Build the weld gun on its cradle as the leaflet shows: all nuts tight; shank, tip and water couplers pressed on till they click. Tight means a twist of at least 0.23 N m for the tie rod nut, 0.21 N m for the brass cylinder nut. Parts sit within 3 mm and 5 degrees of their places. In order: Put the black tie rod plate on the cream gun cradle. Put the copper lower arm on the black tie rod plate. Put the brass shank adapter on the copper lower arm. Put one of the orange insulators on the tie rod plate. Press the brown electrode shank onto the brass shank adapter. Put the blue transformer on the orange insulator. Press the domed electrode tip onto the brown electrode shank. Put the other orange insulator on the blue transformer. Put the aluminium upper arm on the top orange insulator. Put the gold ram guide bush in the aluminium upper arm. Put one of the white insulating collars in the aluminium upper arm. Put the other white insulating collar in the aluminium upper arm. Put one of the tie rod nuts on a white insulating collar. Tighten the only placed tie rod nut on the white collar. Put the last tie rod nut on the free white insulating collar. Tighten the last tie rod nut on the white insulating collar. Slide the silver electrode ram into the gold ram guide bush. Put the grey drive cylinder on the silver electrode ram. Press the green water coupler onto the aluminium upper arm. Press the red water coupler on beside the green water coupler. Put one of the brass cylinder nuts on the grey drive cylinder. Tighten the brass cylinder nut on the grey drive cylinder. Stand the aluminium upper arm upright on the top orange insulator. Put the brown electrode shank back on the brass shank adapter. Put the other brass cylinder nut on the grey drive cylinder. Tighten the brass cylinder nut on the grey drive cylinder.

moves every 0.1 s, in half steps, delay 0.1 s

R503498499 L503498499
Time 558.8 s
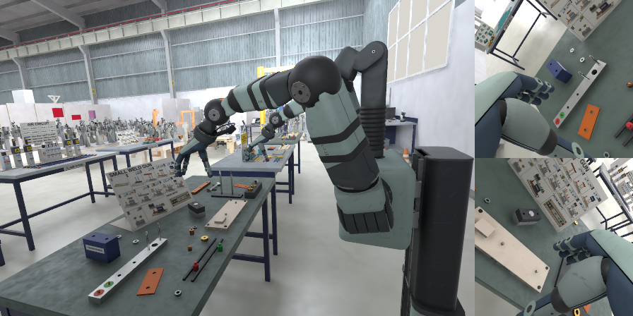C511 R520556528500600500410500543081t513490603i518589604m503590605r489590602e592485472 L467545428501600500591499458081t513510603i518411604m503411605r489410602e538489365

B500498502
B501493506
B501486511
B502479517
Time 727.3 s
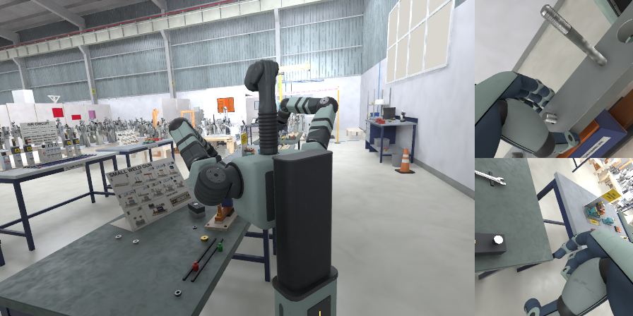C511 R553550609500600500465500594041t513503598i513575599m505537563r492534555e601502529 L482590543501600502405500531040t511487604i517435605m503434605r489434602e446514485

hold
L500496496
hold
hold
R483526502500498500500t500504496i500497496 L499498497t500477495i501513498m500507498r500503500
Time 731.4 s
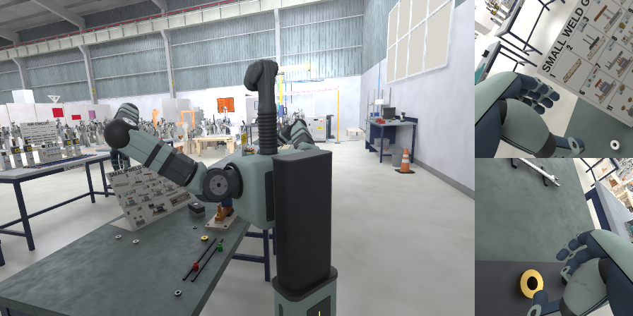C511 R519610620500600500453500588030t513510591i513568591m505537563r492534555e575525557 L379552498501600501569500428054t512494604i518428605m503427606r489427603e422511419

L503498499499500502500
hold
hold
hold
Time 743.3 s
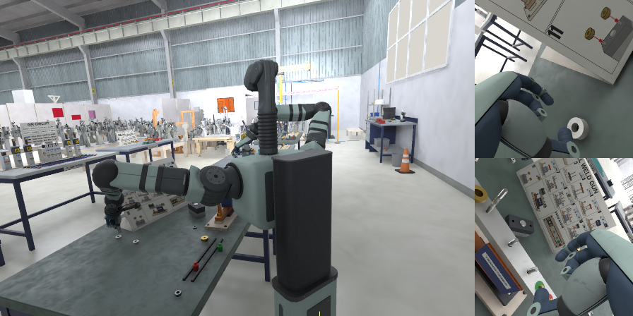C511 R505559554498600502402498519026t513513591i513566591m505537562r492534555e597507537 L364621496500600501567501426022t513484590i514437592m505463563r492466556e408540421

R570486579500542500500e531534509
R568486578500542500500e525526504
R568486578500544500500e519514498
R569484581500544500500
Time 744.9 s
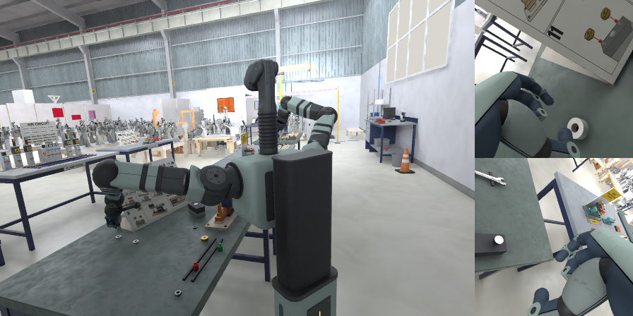C511 R553551609500600500466500594026t513513591i513566591m505537562r492534555e605513538 L364621496500600501567501426022t513485590i514437592m505463563r492466556e408539421

L507516490
L511530483498502499500
L509526487
L504516493
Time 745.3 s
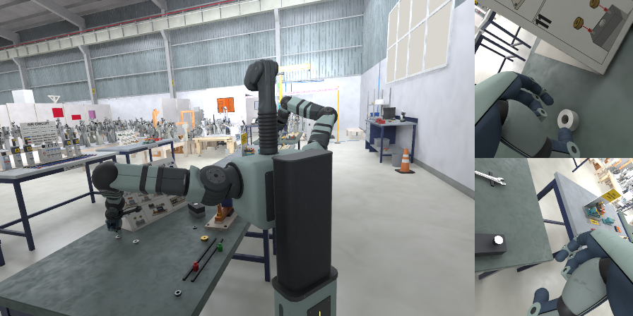C511 R552551609500600500466500594026t513513591i513566591m505537562r492534555e605513538 L365626494500600500566500425022t513485590i514437592m505463563r492466556e407541420

L503514499
L503516499t500498500i500502500
L501510498t501495500i501505500
L501504498i501505500
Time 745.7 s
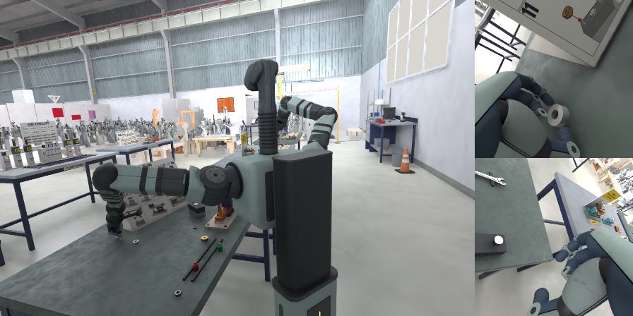C511 R552551609500600500466500594026t513513591i513566591m505537562r492534555e605513538 L365629493500600500566500425021t513484590i514438592m505463563r492466556e407542421

Li501505500
Lt500498500i500505500
Lt500498500i500505500
Lt500498500i500505500
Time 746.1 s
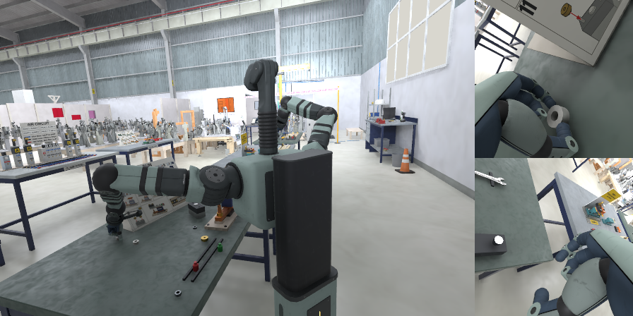C511 R552550609500600500466500594026t513513591i513566591m505537562r492534555e605513538 L365630493500600500566500425013t514479591i514445592m505463563r492466556e407542421

Lt500499500i500501500
Lt500499499i500502498m500500499r500500499
Lt500496498i501505497m500500497r500500498
Lt500495498i501506497r500500497
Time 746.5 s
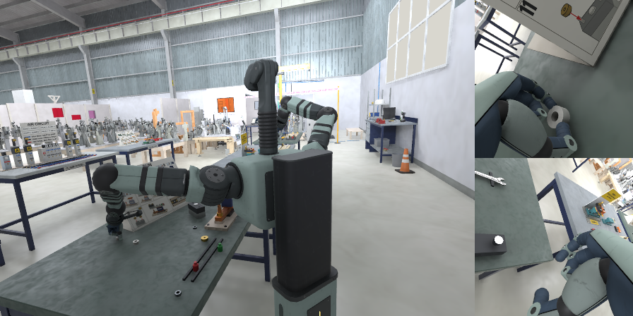C511 R552551609500600500466500594026t513513591i513566591m505537562r492534555e605513538 L365630493500600500566500425011t514478590i515446591m505464562r492466555e407542421

Lm500500497
Lt501494498i501507498m500500497r500500498
Lr500500498
L501488498m500500497r500500498
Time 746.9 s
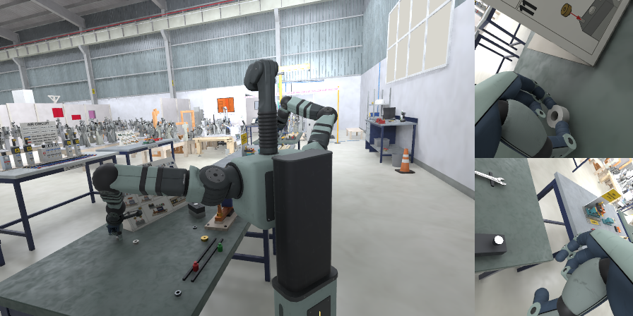C511 R552551609500600500466500594026t513513591i513566591m505537562r492534555e605513538 L365630493500600500566500425010t514477591i515447592m505463558r492466552e407542421

L503476499r500500498
L504466500
L510458503m500500498r500500498
L522450509500502500500
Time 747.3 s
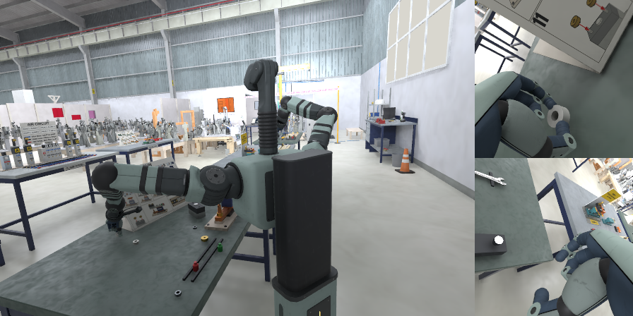C511 R552551609500600500466500594026t513513591i513566591m505537562r492534555e605513538 L365624494500600500566500425010t514477591i515447592m505463555r492466550e407541419

L538444517500504500500
L557440529500506500500m500499499r500499499e506476501
L573438538500508500500e506472510
L584442543500508500500
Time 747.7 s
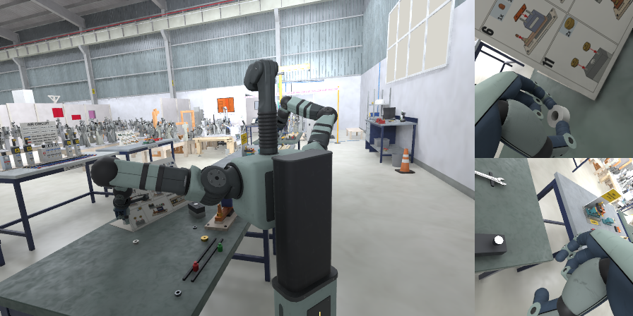C511 R552550609500600500466500594026t513513591i513566591m505537562r492534555e605513538 L375612499500600500563500423010t514477591i515447592m505463554r492466548e409537418

L587446545498508499500
L586448547498510499500m500500499r500499499
L586450547500510500500
L587450545501508498500
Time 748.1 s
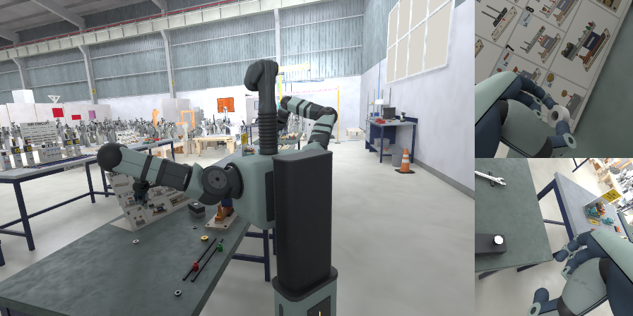C511 R552551609500600500466500594026t513513591i513566591m505537562r492534555e604513538 L393600509500600500558500419010t515477591i515447592m505462553r492465547e411527424

L585450544501508498500
L587450545500510500500
L587450545500510500500e529456553
L585452544500510500500e532460552
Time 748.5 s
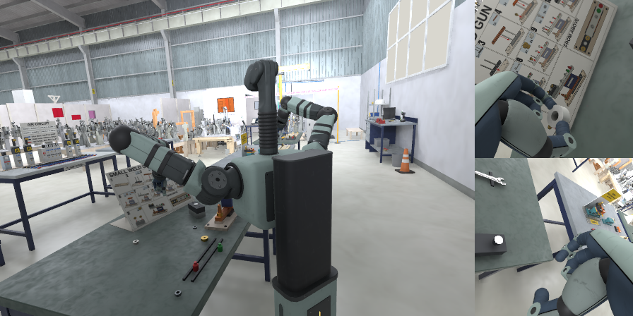C511 R553551609500600500466500594026t513513591i513566591m505537562r492534555e605513538 L412590520500600500552500415010t515477591i515447592m505462552r492464547e416516434

L584452546500510500500e538458553
L581452544501508498500e541460551
L571458537501508498500e539468543
L542474519e524484528
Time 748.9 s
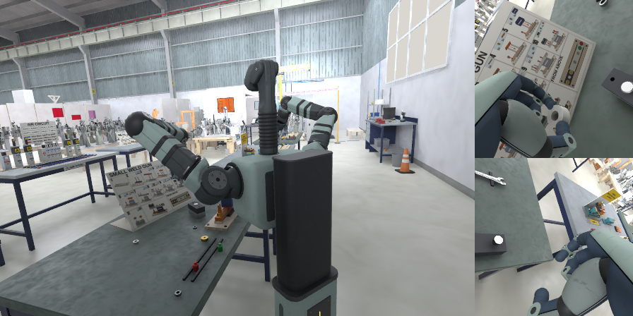C511 R553551609500600500466500594026t513513591i513566591m505537562r492534555e605513538 L430580530501600500547500412010t515477591i515447592m505462552r492464547e424507444

L513490505
hold
L497500496500500500500
hold
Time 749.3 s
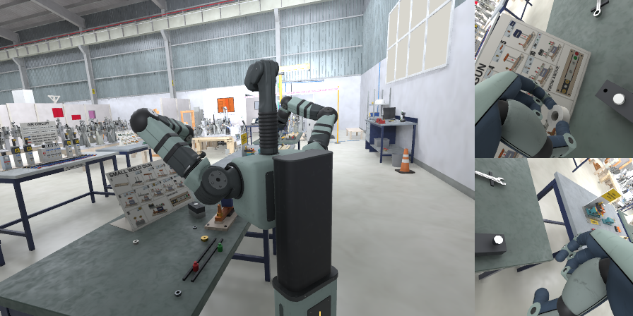C511 R553551609500600500466500594026t513513591i513566591m505537562r492534555e605513538 L434577532501600500545500411010t515477591i515447592m505462552r492464547e427504447

hold
hold
hold
L496498495
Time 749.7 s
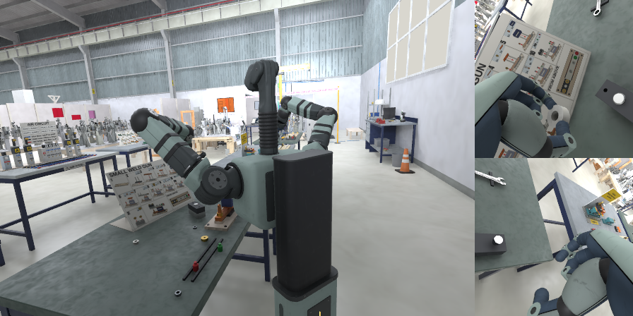C511 R553551609500600500466500594026t513513591i513566591m505537562r492534555e605513538 L434577532500600500545500411010t515477591i515447592m505462552r492464547e428504447

hold
hold
hold
hold
B498493500
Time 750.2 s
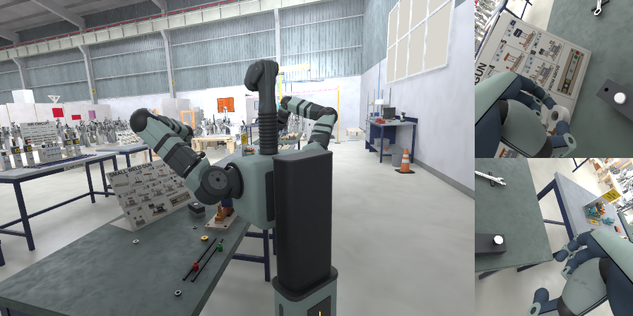C511 R553551609500600500466500594026t513513591i513566591m505537562r492534555e605513538 L433577532500600500545500411010t515477591i515447592m505462552r492464547e427504447

B494481500
L505498498 B489468500
B485457499
B482450499
